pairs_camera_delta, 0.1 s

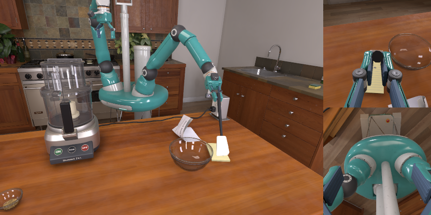R -323 -400 1081, -3 93 37, -90 -19 40, 96. L 249 -44 832, 0 69 -72, -100 -3 -2, 11. Camera 493, 3 -93 -37

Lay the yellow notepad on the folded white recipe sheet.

R: position x=+0 y=+0 z=+0 | L: position x=-6 y=-6 z=-2 rotation rx=+0.1 ry=+2.4 rz=-2.5 grip=-11
